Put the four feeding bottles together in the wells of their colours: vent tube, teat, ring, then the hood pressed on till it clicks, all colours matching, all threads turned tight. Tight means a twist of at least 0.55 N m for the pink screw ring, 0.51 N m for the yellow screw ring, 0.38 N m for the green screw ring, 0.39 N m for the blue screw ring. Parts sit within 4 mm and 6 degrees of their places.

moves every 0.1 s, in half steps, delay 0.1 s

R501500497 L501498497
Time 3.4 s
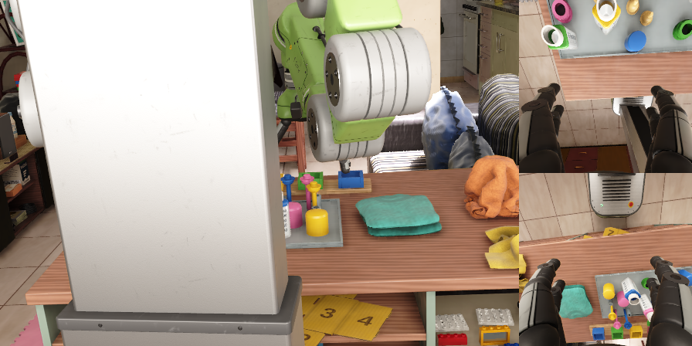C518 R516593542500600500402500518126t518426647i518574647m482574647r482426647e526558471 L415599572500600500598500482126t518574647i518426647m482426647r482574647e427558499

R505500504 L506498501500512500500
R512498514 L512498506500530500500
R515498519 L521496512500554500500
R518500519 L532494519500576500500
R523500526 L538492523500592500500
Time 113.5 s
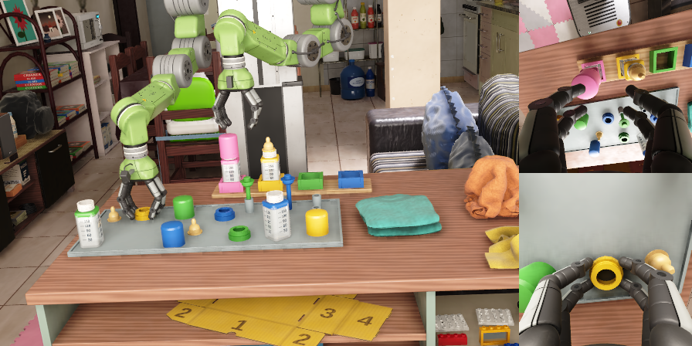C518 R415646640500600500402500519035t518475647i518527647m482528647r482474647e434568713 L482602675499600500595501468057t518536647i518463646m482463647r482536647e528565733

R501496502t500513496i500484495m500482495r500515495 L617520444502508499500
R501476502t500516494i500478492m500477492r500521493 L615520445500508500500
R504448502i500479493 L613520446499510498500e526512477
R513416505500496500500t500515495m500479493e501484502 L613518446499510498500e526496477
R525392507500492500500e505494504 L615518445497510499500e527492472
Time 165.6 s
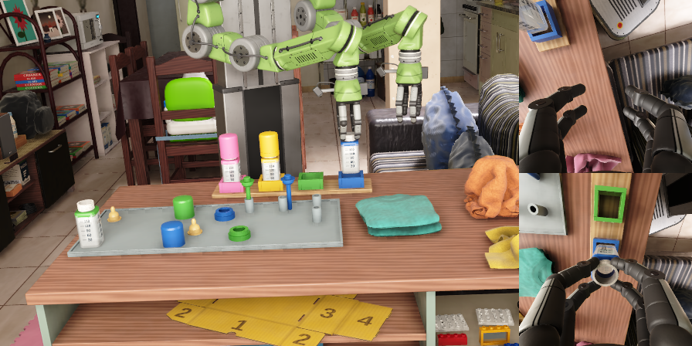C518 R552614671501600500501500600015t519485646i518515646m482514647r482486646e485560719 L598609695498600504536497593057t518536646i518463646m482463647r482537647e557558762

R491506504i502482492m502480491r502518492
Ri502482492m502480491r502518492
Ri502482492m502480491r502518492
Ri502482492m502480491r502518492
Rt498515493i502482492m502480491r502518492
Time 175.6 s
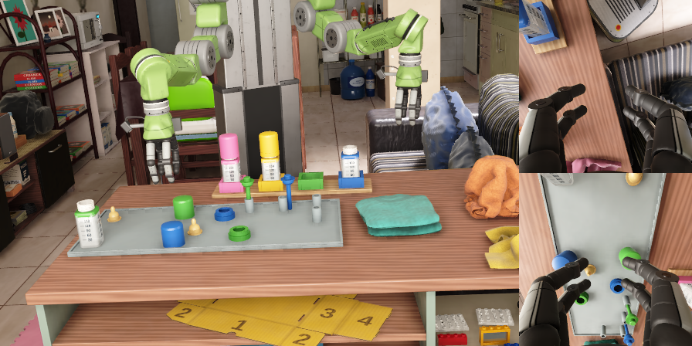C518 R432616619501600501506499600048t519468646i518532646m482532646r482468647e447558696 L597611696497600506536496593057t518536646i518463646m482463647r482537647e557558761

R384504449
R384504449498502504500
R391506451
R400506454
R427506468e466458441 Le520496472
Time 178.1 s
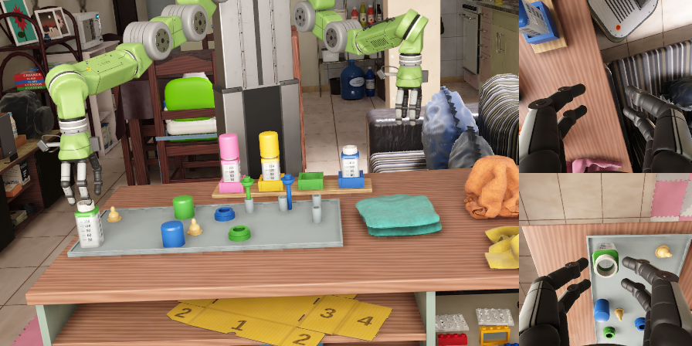C518 R391619601500600500508500600047t519469646i518532646m482532646r482469647e422542670 L597612696497600506536496593057t518536646i518463646m482463647r482537647e558558761

R498520504t500505500i500495500m500495500r500505500
R498514504t500505500i500495500m500495500r500505500
R498510504r500505500
Rt500505500i500495500m500496500r500505500
Rt500504500i500495500m500496500r500505500
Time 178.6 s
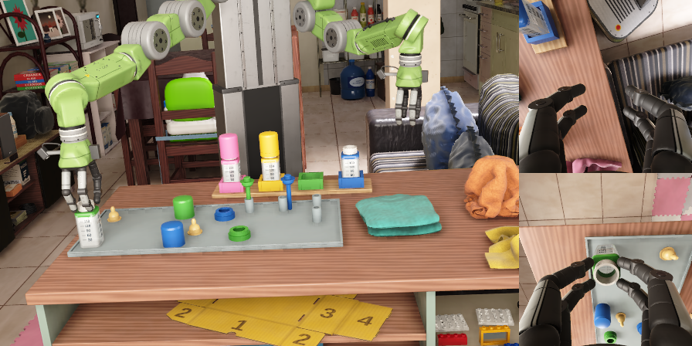C518 R390623601500600500509500600031t519477646i518524646m482524646r482477646e421541669 L597612695497600506536496593057t518536646i518463646m482463647r482537647e558558761

Rt500504500m500496500r500505500
Rt500504500i500495500m500496500r500505500
Rt500504500i500495500m500496500r500505500
Rt500505500i500498500m500496500r500505500
Rt500499500i500501500m500495500r500499500
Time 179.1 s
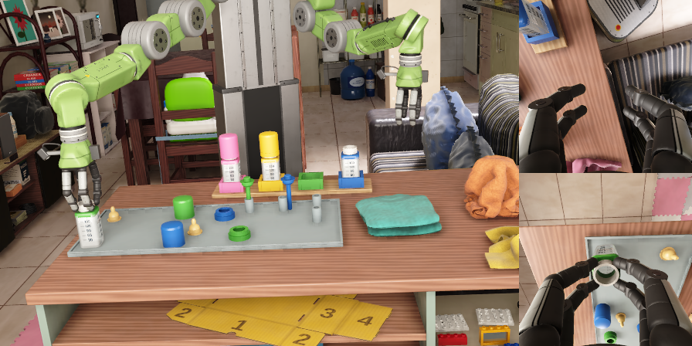C518 R390624601500600500509500600020t519483647i518519647m482519646r482483647e421541669 L597612696497600506536496593057t518536646i518463646m482463647r482537647e558558761

R501498504t500502499i500496499m500497499r500504499
R501480504t500507497i500487496m500490496r500511496e519508496
R503454505t500511496i500484494m500487495r500516494e523520501
R515424511e530524508 Le518508473
R534406518t499511496i500484494m500487495r500516493
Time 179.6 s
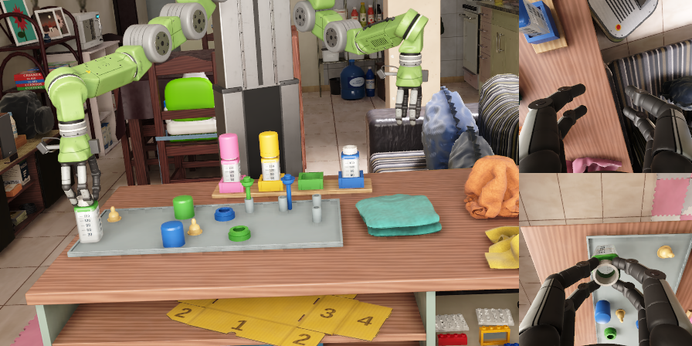C518 R391618601500600499509501600017t519484646i518517647m482516646r482485646e423544671 L597611695497600506537496593057t518536646i518463646m482463647r482537647e558557761

R560410527t499511495i500482493m500485494r500517492
R584430537t499513495i500480492m500484493r500519492
R600460543503502498500
R606484548
R608498551
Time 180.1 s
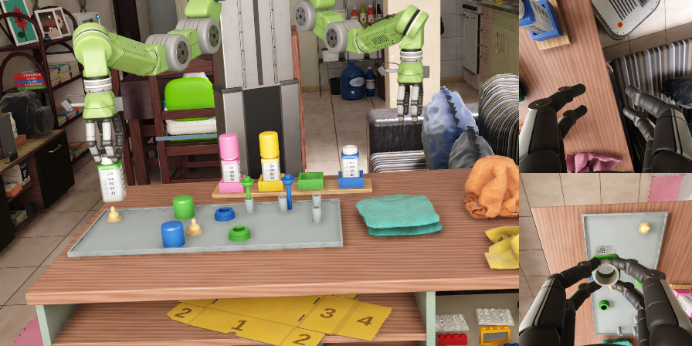C518 R410598608499600498509502600015t519486646i518517646m482515646r482486646e434552681 L598609694498600504536497593057t518536646i518463646m482463647r482537647e558558761

R607502553503502498500
R608504554
R609504556
R607504557502502499500
R604506559
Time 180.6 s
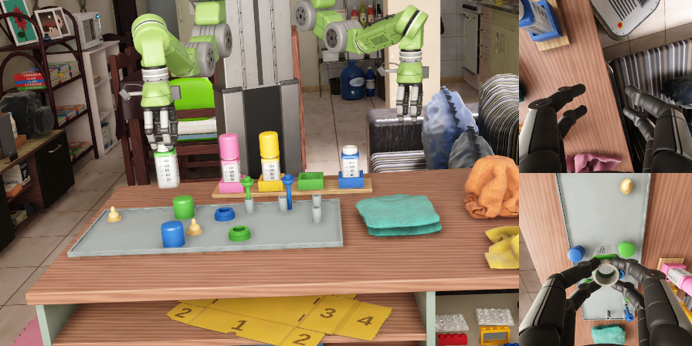C518 R440597621500600499511501599015t519486646i518517646m482515646r482486646e450560696 L598609694498600504536497593057t518536646i518463646m482463647r482537647e558558761

R604506562503502498500
R604504562
R602504563
R602506566502502499500
R600506567
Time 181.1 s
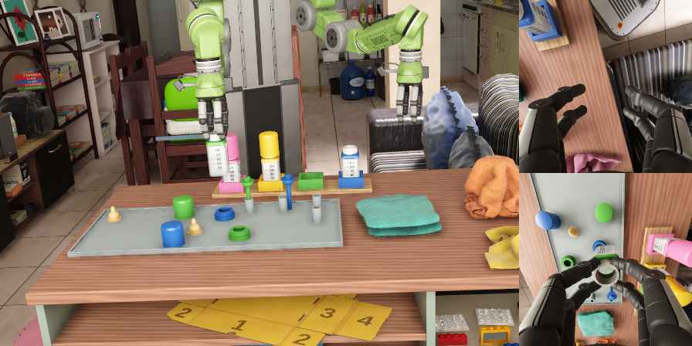C518 R469597636500600499512501599015t519486646i518517646m482515646r482486646e460563711 L598609695498600504536497593057t518536646i518463646m482463647r482537647e557558761

R598504568
R598506571
R599506573503502498500
R597506574
R596510575502502499500
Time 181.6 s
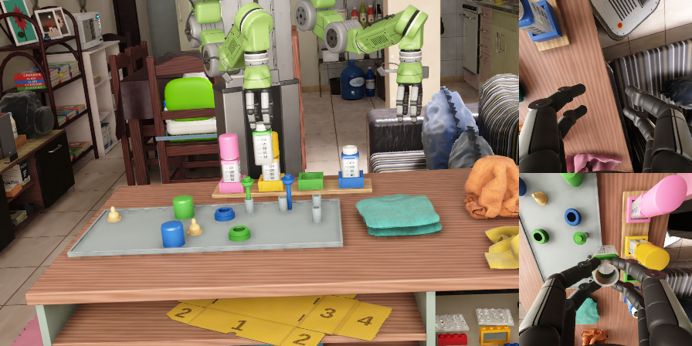C518 R497597654500600499514501599015t519486646i518517646m482515646r482486646e465563722 L598609695498600504536497593057t518536646i518463646m482463647r482537647e557558761

R591520576e535504495 Le521508474
R586536572e539510493
R568558560e533518492
R548574545501502497500e530514484 Le519500475
R523564526
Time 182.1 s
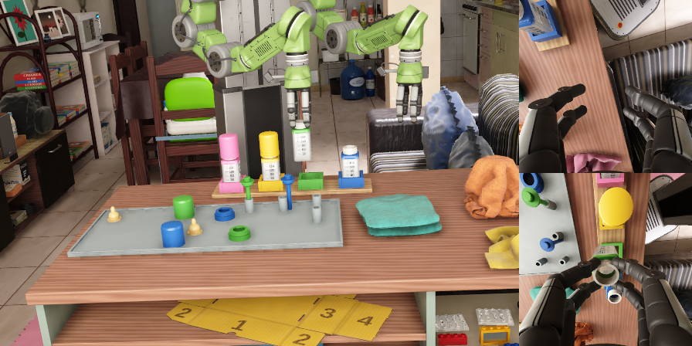C518 R522604671499600500514501599015t519486646i518517646m482515646r482486646e467566728 L598609695498600504536497593057t518536646i518463646m482463647r482537647e557559761

R505546514
R496526505e531532474 Le521504474
Rt499508497i500486495m500490497r500512496
hold
Rm500490496r500512495
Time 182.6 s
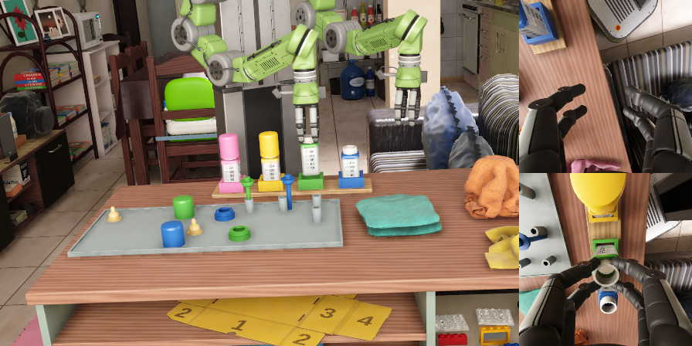C518 R526614674500600500515500599015t519486646i518517646m482515646r482486646e467572729 L597612696497600506536495593057t518536646i518463646m482463647r482537647e557559762

hold
hold
R494506502500502500500
R494510502500504500500
R494510502500504500500
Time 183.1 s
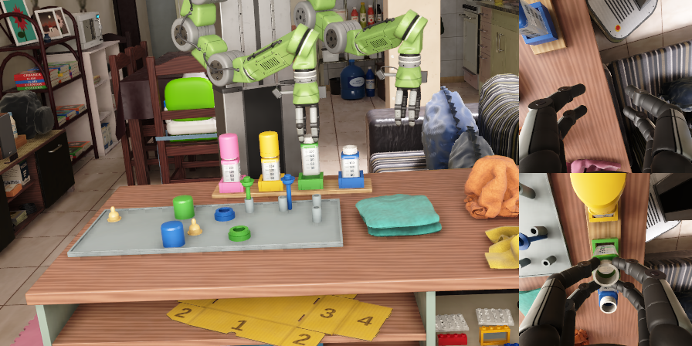C518 R526614674500600500516500599016t519485646i518517646m482516646r482486646e467572729 L597612696497600506536495593057t518536646i518463646m482463647r482537647e557558762

R494506502
hold
hold
hold
R494502502500502500500
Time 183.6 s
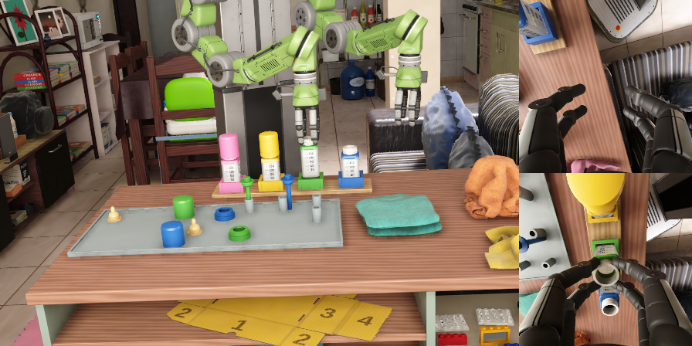C518 R525615674500600500518500598016t519485646i518517646m482516646r482486646e467572729 L597612696497600506536495593057t518536646i518463646m482463647r482537647e557558762

hold
R491504501500502500500
hold
R494506502
R497508502
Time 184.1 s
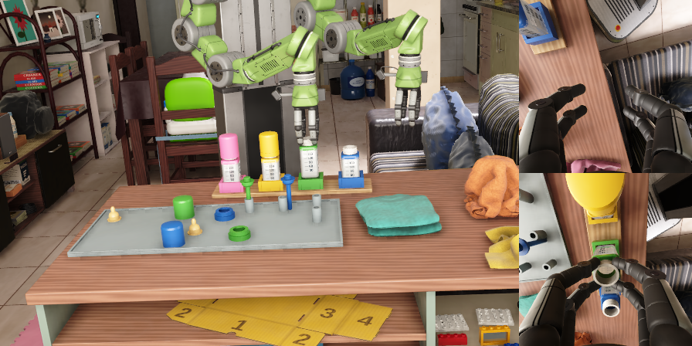C518 R525615674500600500519500598016t519485646i518517646m482516646r482486646e467572729 L597612696497600506536495593057t518536646i518463646m482463647r482537647e557558762

R495510503
R495510503
R494510502
R494510502
R495512503
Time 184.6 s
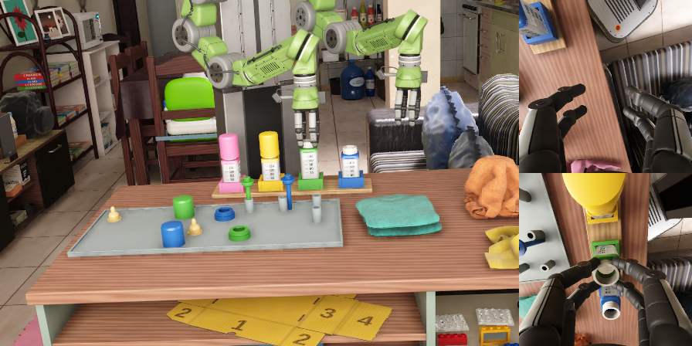C518 R525617674500600500519500598016t519485646i518517646m482516646r482486646e467573729 L597612696497600506536495593057t518536646i518463646m482463647r482537647e557558762

R495512503
R495512503
R494512502
R494512502
R496510501
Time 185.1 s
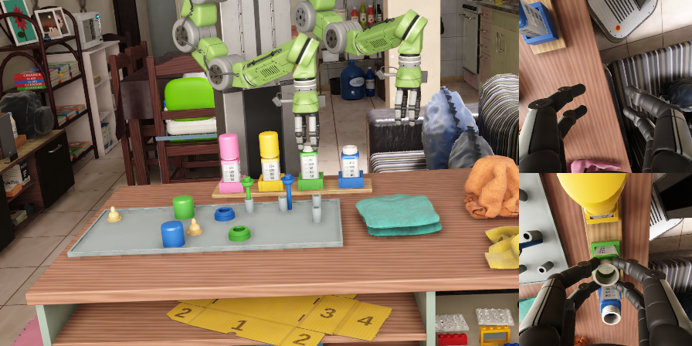C518 R525620674500600500519500598016t519485646i518517646m482516646r482486646e467575729 L597612696497600506536495593057t518536646i518463646m482463647r482537647e557558762

R497510502
R495510503
R495512503
R495512503
R496508501
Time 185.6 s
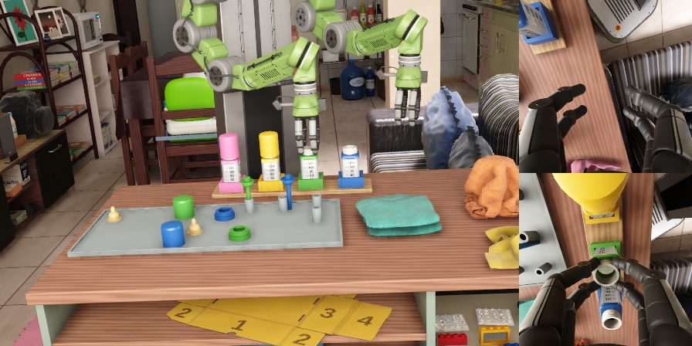C518 R525622674500600500519500598016t519485646i518517646m482516646r482486646e467576729 L597612696497600506536495593057t518536646i518463646m482463647r482537647e557558762

hold
hold
Rt499510495i501483493m501488495r501514494
Rt499511495i501481492m501486494r501516493
Rt500506498i500490497m500493498r500508497 Lt500495500i500505500m500505500r500495500
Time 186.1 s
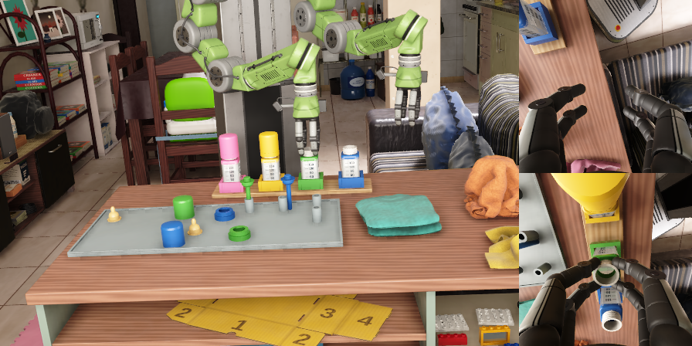C518 R525623674500600500519500598015t519486646i518517646m482516646r482486646e467576729 L597612696497600506536496593057t518536646i518463646m482463647r482537647e557558762

Rt500500501i500500501m500500501r500500501
Rt500499500i500501500m500501500r500499500 Lt500495500m500505500r500495500
R495504503500498500500t500498500i500501500m500502500r500498500 Lt500496500i500505500m500505500r500495500
R495502503t500498499i500502499m500502499r500498499 Lt500499500i500501500m500501500r500499500
R494500502500498500500t500497500i500502500m500503500r500497500 Lt500493499i500510499m500510498r500490498
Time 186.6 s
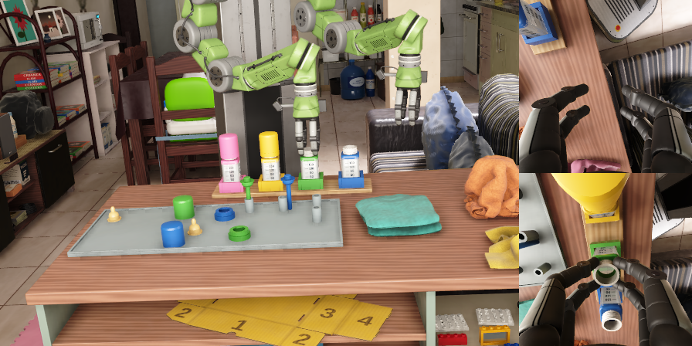C518 R525623674500600500519500598019t519484646i518519647m482517646r482484647e467576729 L597612696497600506536496593046t518530647i518468646m482469647r482531647e557558762

R493486500t499490500i500509500m500510500r500489500 Lt500499500i500502500m500502500r500498500
R493464500t499487500i500512499m500514500r500487500 Lt500495499i500507499m500507499r500493499
R483444490t499491500i500508500m500510500r500491500 L491476487t500502501i500498501m500498501r500502501
R464428469500502500500t500497500i500502500m500503500 L471474476495498496500e516506467
R442436448500504500500 L446472460494496495500e511518463
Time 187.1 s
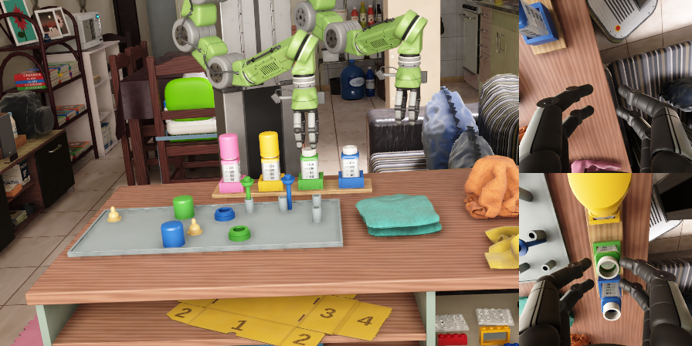C518 R524615673500600500518500598042t518472646i518529646m482529646r482473646e467572729 L596612696496600506536495593035t518526646i518475646m482475646r482525646e556558762

R419468432500506500500 L412504457499496498500t500501500e506528459
R406504424500508500500 L393514447500496500500e501524453
R402522425500508500500e518500459 L388510444499494498500e500512447
R399530431500506500500 L388512444499494498500
R398532437498506501500 L388512444498494501500
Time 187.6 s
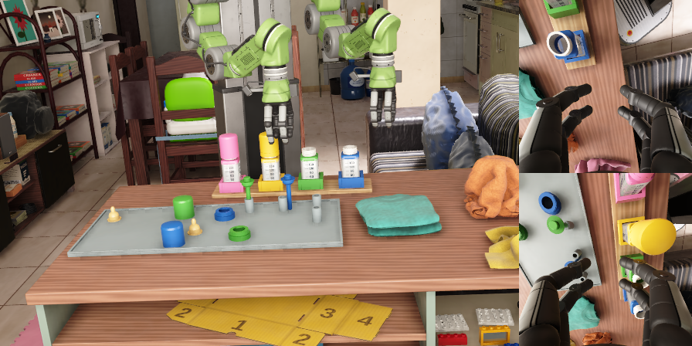C518 R504608655500600500523500597040t518472646i518528647m482529646r482472646e465566724 L575609682500600503532498595040t518528647i518472647m482472647r482528647e554561756

R394534442498506501500 L390512442498494501500
R393534447498506501500 L391512444498494501500
R389532452498508501500 L393512443497496499500
R387532459498508501500 L391512441497496499500
R384532466498506501500 L390512442498494501500
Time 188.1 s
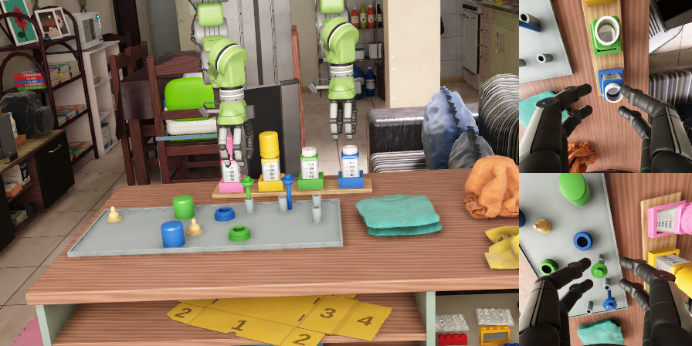C518 R475616639500600500529499596040t518472646i518528647m482529646r482472646e461569717 L546611665501600501527499596040t518528647i518472647m482472647r482528647e548559743

R383534474498506501500 L390510442498494501500
R380534481498506501500 L393510443497494499500
R380532485498506501500 L394512442497494499500
R382532494498508501500 L394512442497494499500
R382532501499508503500 L393512440497494499500
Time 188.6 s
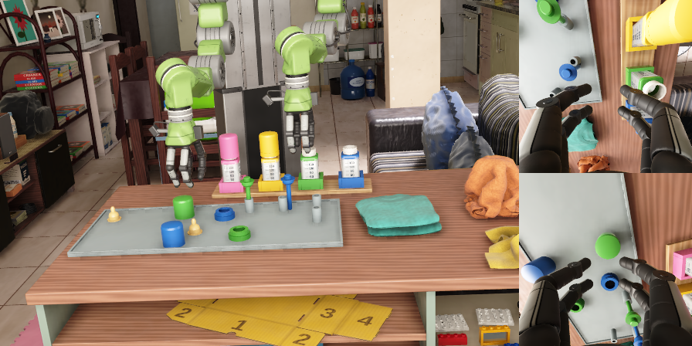C518 R444625633501600500535500594040t518472646i518528647m482529646r482472646e453571711 L517613649502600500522500597040t518528647i518472647m482472647r482528647e535553725

R381532507501506502500 L399516446497496499500
R384530512500506500500 L408520452497496499500
R389530516498506501500 L428522462496496501500
R397528520499506503500 L457520476
R416522519499504503500 L482520491
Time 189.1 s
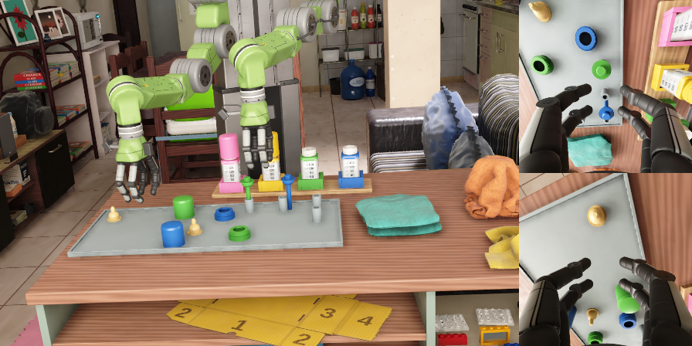C518 R412633635501600500541500591040t518472646i518528647m482529646r482472646e443571707 L491617635503600499518501598040t518528647i518472647m482472647r482528647e519541707

R444514514
R472508509499502503500
R491504504 Le515520490
Le512518489
R498502501
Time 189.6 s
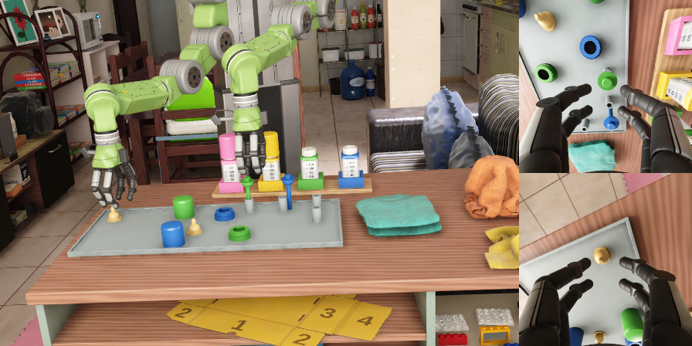C518 R399636640500600500545500590040t518472646i518528647m482529646r482472646e438572707 L487619634502600498519502598040t518528647i518472647m482472647r482528647e518540705

hold
hold
hold
hold
hold
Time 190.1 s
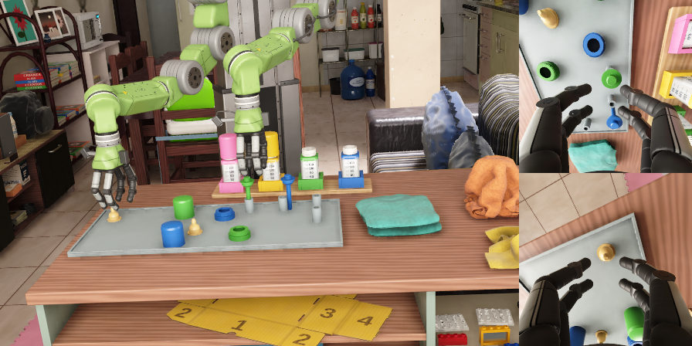C518 R399637638499600500544500590040t518472646i518528647m482529646r482472646e438572705 L488619632502600498518502598040t518528647i518472647m482472647r482528647e517542704

hold
hold
hold
L501502504 B500493508
R497506495501498497500 L499502506502498499500 B500496502
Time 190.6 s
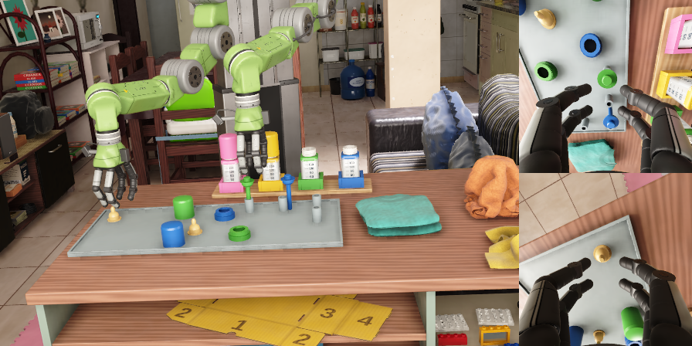C518 R400636639499600500544501590040t518472646i518528647m482529646r482472646e438572706 L489619634502600498518502598040t518528647i518472647m482472647r482528647e518542705

R499504491 L500500507502496499500 B499501496
R504502485500496500500 L505498507500494500500 B499504491
R510498483498494501500e507494483 L513498508500494500500e519510492 B500507487
R516498481500492500500e505488475 L519498506500494500500e519508492 B502509483
R518500478500494500500 L521500502500494500500 B503509483
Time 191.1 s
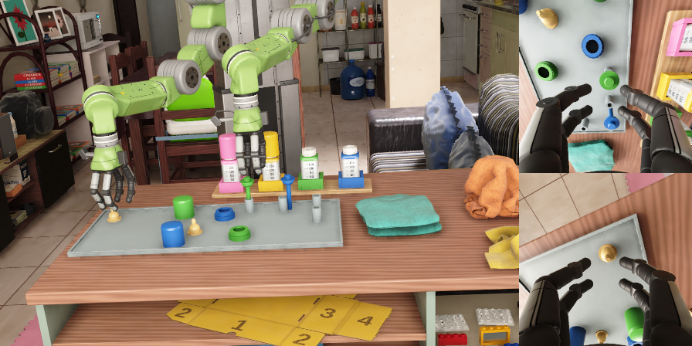C518 R398637637500600500543500590040t518472646i518528647m482529646r482472646e438571705 L487619634503600498516501599040t518528647i518472647m482472647r482528647e519543704

R513500476500496500500 L517502496500496500500 B504509485
R507504485 L511506495 B504508490
R505500494500498500500 L505502497
L504498499
L502496503498498501500
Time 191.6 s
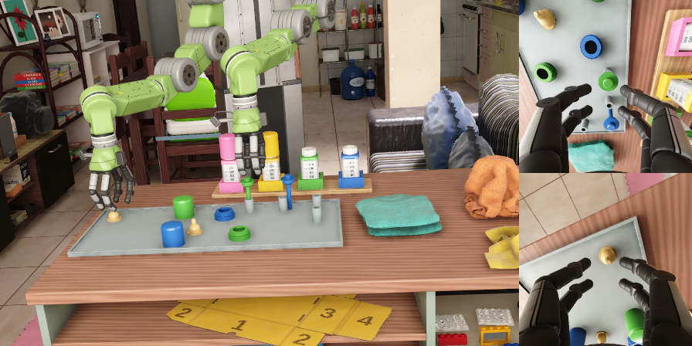C518 R398637637501600500543499590040t518472646i518528647m482529646r482472646e438569703 L487620633503600498517501598040t518528647i518472647m482472647r482528647e521543703

hold
hold
hold
R500498500
hold
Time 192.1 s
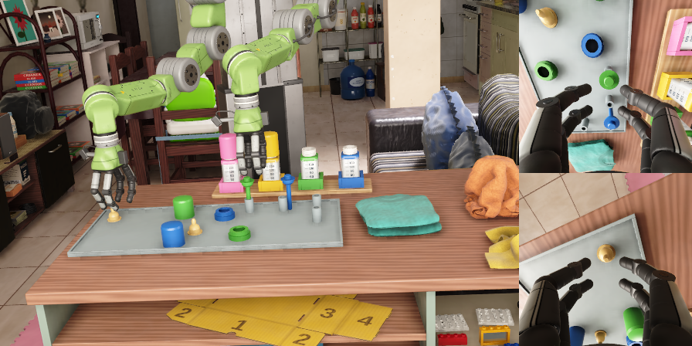C518 R399637638501600500543500590040t518472646i518528647m482529646r482472646e439569704 L488620633502600498517502599040t518528647i518472647m482472647r482528647e521543703

hold
hold
hold
hold
hold
